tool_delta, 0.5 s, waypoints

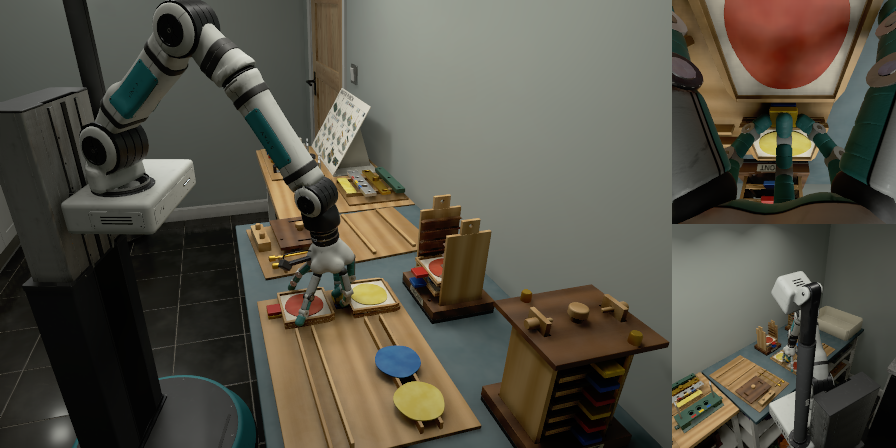R 0 615 891, 17 98 4, 63 -14 77, 86, tips 0 -125 123, 111 -36 130, 14 16 146, 5 -6 132, -20 -9 146. Base. Camera 647, 0 44 90, 100 1 0

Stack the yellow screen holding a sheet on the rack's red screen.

R498503476496498500485t500500500i500500500m489491493r498501503l513508493 B500500500
